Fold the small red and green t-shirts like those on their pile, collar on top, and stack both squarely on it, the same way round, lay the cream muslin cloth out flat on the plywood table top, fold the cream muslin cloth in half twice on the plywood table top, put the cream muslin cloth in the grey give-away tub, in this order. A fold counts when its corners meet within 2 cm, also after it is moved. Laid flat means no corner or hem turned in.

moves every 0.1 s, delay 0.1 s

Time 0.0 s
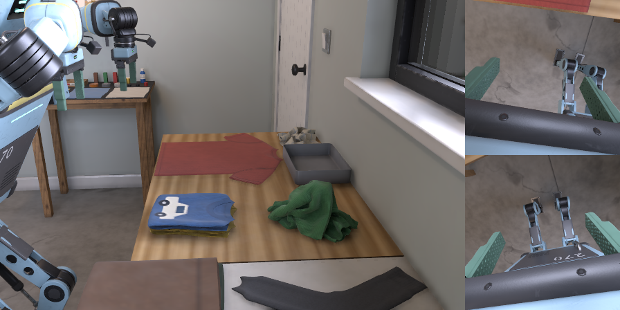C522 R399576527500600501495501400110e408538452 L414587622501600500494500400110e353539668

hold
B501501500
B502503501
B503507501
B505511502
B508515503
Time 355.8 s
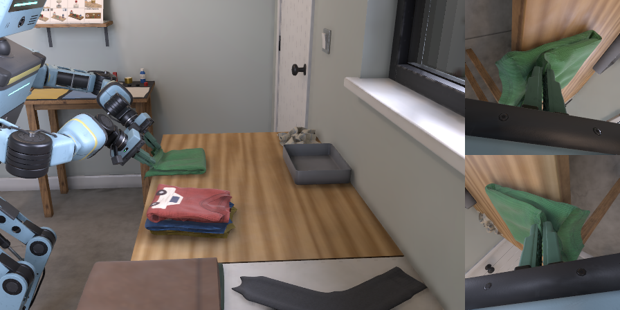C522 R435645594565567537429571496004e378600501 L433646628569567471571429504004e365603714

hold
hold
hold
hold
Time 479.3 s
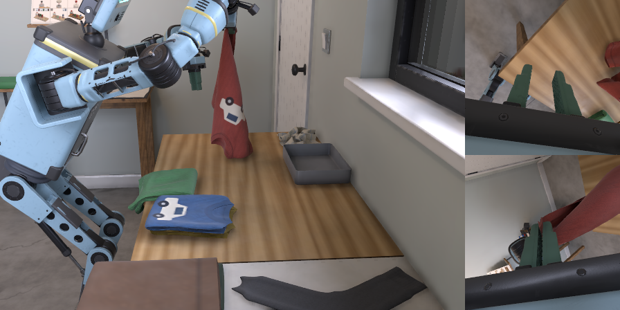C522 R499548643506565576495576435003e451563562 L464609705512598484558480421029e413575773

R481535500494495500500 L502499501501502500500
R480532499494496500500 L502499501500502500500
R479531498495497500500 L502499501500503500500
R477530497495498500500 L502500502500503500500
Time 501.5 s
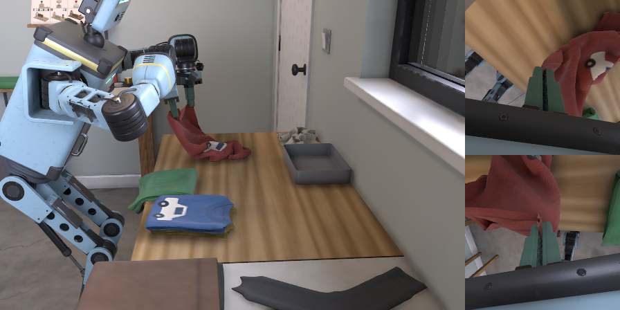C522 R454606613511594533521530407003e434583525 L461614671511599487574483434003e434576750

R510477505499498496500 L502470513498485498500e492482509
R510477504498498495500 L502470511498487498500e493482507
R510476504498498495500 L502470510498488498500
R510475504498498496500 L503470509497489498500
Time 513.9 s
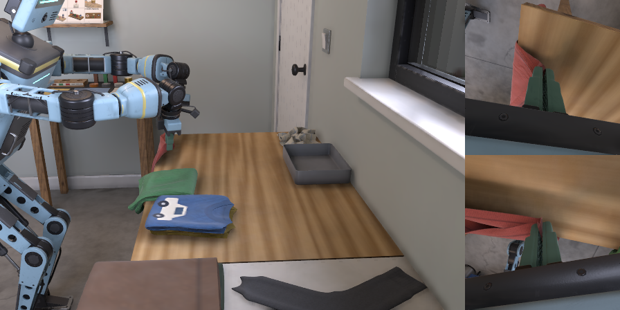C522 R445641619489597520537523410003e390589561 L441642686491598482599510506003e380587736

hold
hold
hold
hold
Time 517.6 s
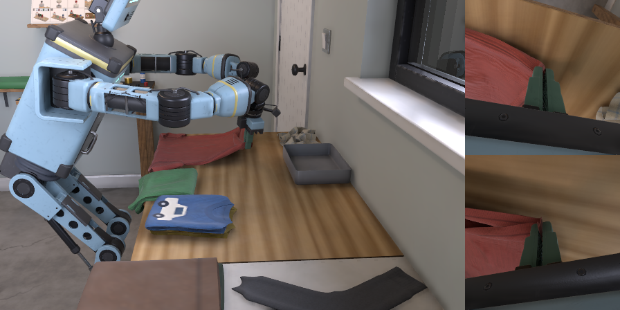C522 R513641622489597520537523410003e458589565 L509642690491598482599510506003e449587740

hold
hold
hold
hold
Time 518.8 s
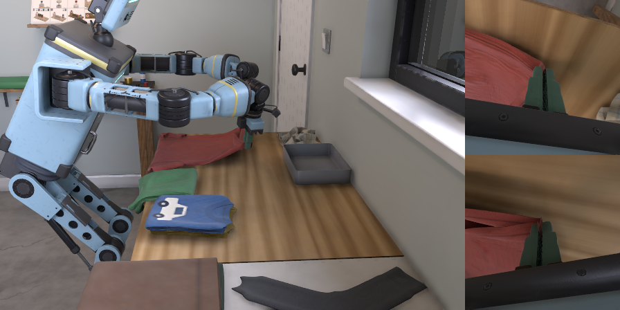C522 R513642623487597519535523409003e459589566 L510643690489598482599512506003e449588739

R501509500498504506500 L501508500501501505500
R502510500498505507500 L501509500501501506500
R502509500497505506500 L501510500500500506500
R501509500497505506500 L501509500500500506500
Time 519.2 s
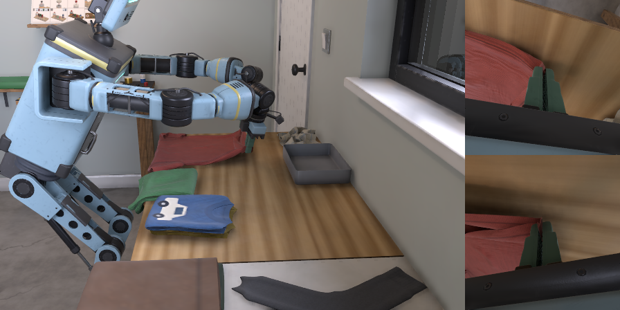C522 R514646623479596517526523406003e460591573 L510647690481597483598520506003e451589732

R501508500497505506500 L501509501501500505500
R501507500498504506500 L501507500501501504500
R501506500498503504500 L500506500501501504500
R500504500499502502500 L500503500
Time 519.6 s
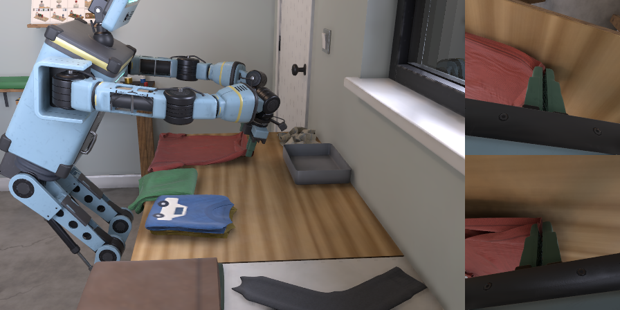C522 R514649623472595516518521404003e460592581 L511651690474595485596528505003e453591725

hold
hold
hold
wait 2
L499500500
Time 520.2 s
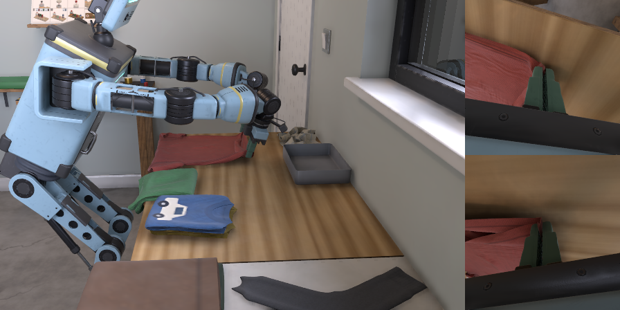C522 R514650623472595516518521404003e460592581 L511651690474595485596527505003e453591724

hold
hold
hold
B504500500
B516500500
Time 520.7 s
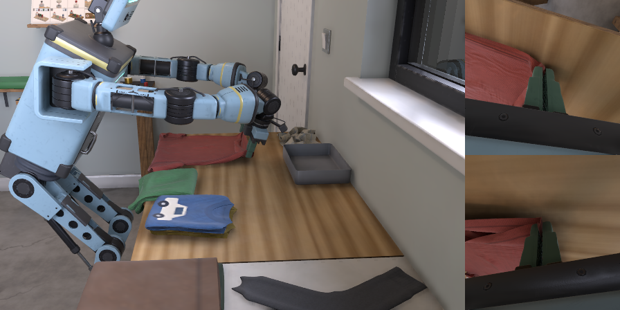C522 R514650623472595516518521404003e461592581 L510650690474595485596527505003e453591724

B528500500
B532500500
B523500500
hold
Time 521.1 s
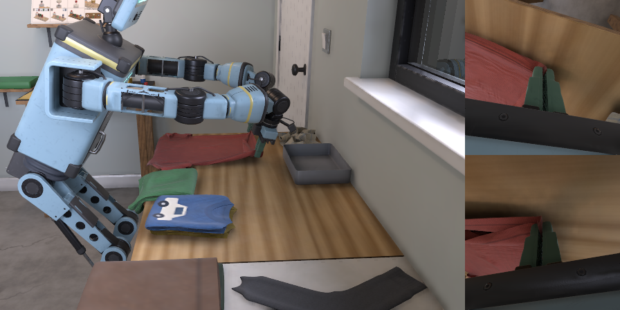C522 R526650623472595516518521404003e472592582 L522651691473595485596528505003e465591725

L495496500
hold
hold
hold
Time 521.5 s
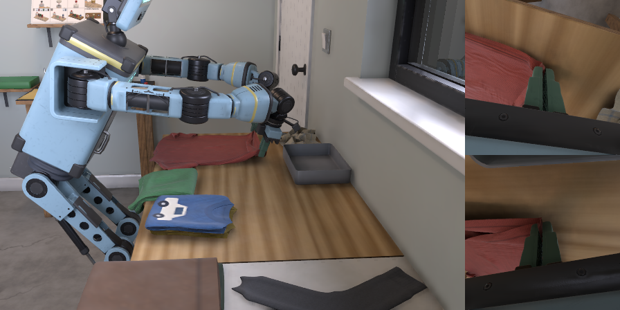C522 R526649623473595516518521404003e472592581 L522650691474595485596527505003e464591725

hold
hold
hold
hold
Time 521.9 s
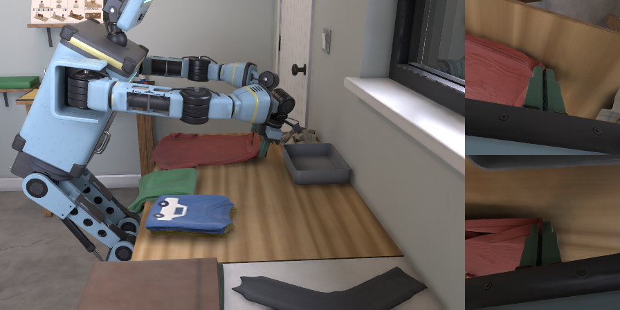C522 R526649623472595516518521404003e472592582 L522650691474595485596527505003e464591725

hold
hold
hold
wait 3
R500501500500501499510 L500502500501500500504
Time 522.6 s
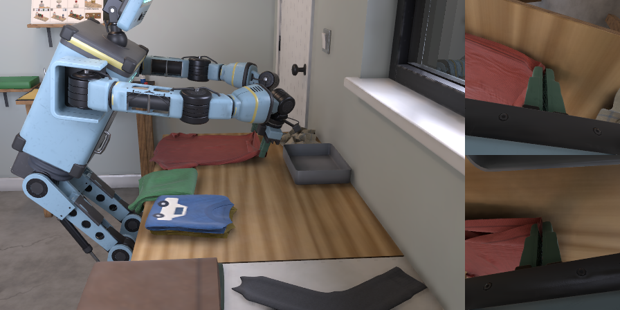C522 R526650623472595516518521404003e472592582 L522651691474595485596527505003e464591725

R500502499500501498506 L500503500501500500507
R500502498500501497500 L501504500
R500502498500502497506 L501503500501501500504
R501502498500502497500 L501503500
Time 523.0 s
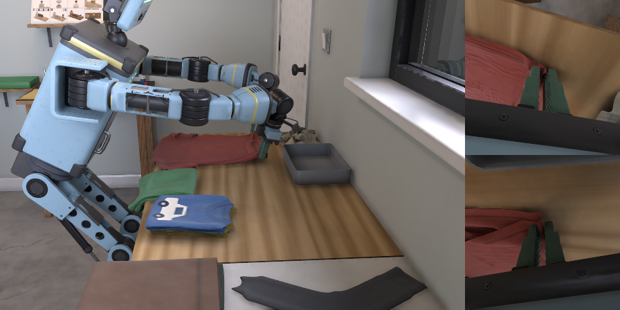C522 R526650623476596516517521404014e472592577 L522652691474595486596527505014e465591724

R501502497500502498497 L502502500502500500500
R501501495500502497500 L503502500502500498500
R502502494501502496500 L506501500501500495497
R503502491501502496500 L508501502501500494500
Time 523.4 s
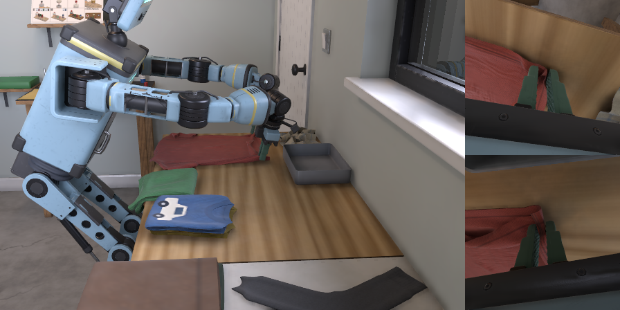C522 R527651620482597518515520403011e471593572 L524653691478597489597523506011e465591723

R503501489501503496500 L509501502501500494500
R503501488502503496500 L510501502501500494500
R503501488502502496500 L510501502501500494500
R503500489501502497500 L509501502501500494500
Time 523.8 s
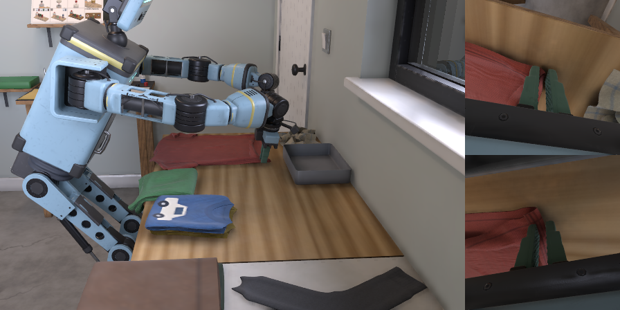C522 R528652616488597520512521403011e469594565 L528653692485598490599515505011e464591725

R503500489500502498500 L508500502501500494500
R502501489500502498500 L508500502501500494500
R502500489500502498500 L508500501501500494500
R502500489500502498500 L507500501501500494500
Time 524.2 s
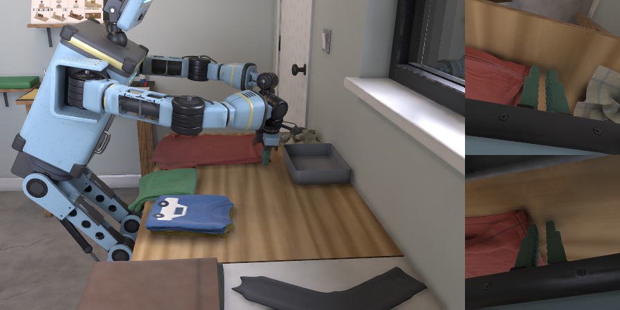C522 R529652611492598520510521403011e468594560 L531653692494599492600506505011e464590727

R502499490500501498500 L506499501501500494500
R501500492500501498500 L505499502501500494500
R501499494500502498503 L503499501501500495503
R500497495498502498500 L502497502501501495500
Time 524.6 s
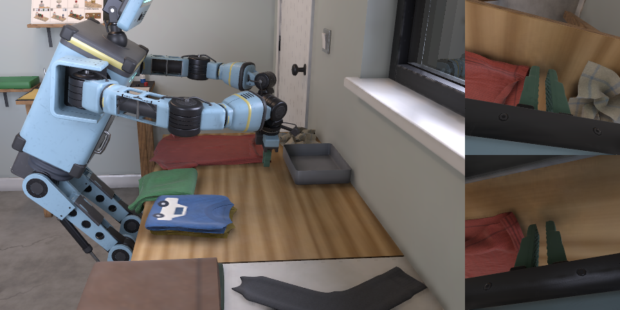C522 R530652607495598521508521403014e467594556 L534653693503600493600498505011e463590731

R499494496497501499500 L501493503501502496504
R498489498497501499500 L499488503500503496500
R497484497497501499504 L497484503500503496500
R495478497496501499500 L496480503500503496500
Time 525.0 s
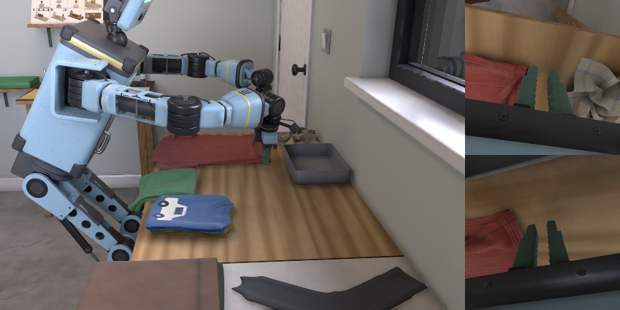C522 R529647606497599516507516402018e466591554 L533648694509599493600491501015e462588736

R494476497496501499500 L495477503501503497505
R494473498497501499500 L494474504501502497500
R494474499497501499500 L494474503500502497500
R496483500 L496484503500502498500
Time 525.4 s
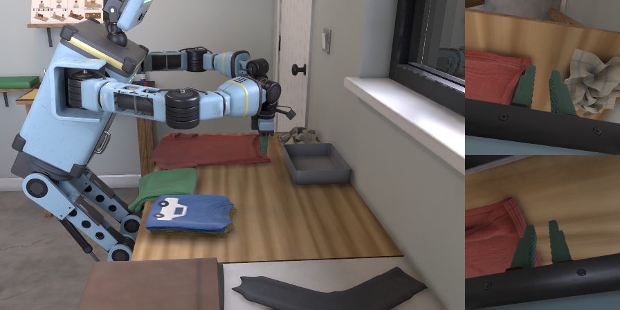C522 R526636605499599511506511401018e466585552 L531637695514599494599486498020e460582743

R498495500499500500500
hold
hold
hold
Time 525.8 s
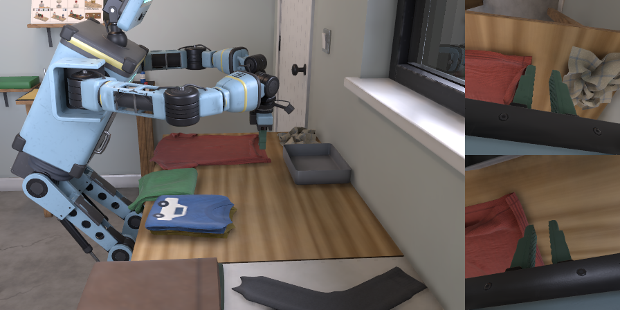C522 R526635605499599510506510401018e466584552 L531636696514599494599485497020e460582743

hold
B500500495
B501502482
B503504464
B505505449
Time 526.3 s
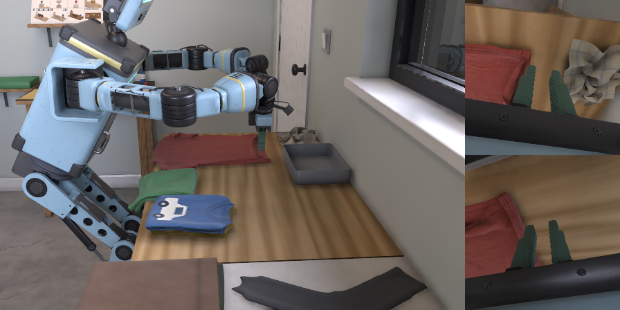C522 R524635598500599510500510401018e461584548 L533636688514599493599485492020e465582739

R501500500 B505505441
B505505441
B504505447
B503504461
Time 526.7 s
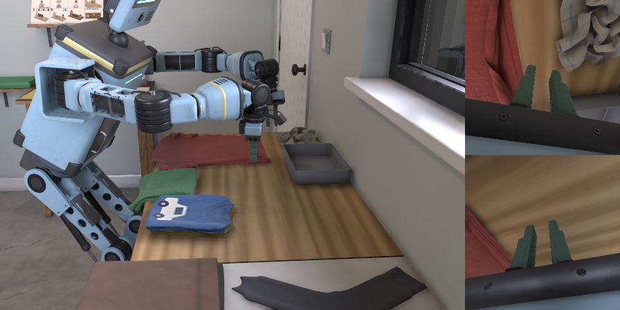C522 R515635574502599510483511402018e445584535 L540636661512599491596486475020e482582723

B502502479
hold
hold
hold
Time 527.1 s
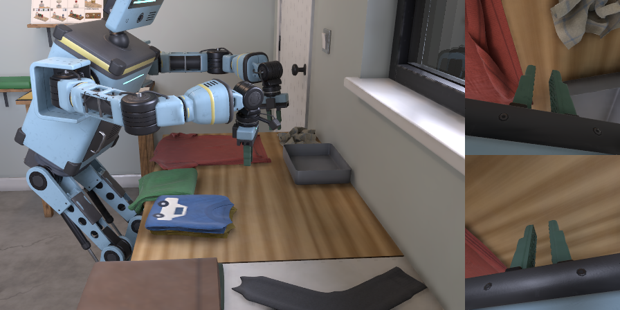C522 R513635569502599510480511403018e441584533 L541636655512599490595486471020e485582720

hold
hold
R495500503500499500503 L494500500501506501503
R489499507499498500500 L488500501502512501505
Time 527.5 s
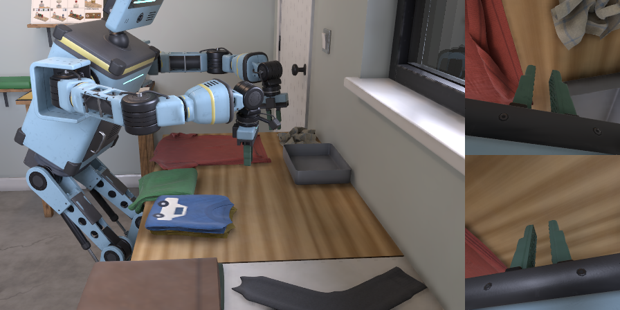C522 R512635570502599510480510403019e441584533 L540636655511599490594486468023e485582720

R485498509499498500500 L486500501503515501500
R484498510499498500500 L486500501503515501503
R483499510499498501500 L486500501502515502500
R482499511499498501500 L486501501502515502503
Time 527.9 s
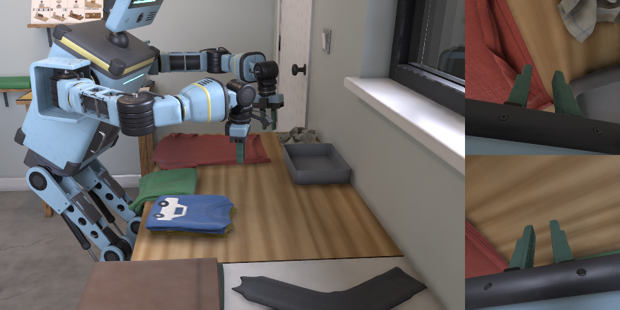C522 R505634574501600508483509402021e438584530 L534636656508599492584489448028e484582722

R481499512499497500500 L486501501503515502500
R480499512499497500503 L486501501503515502503
R478499511499497501500 L486500501502515501500
R477499512499497501500 L487501501502514501503
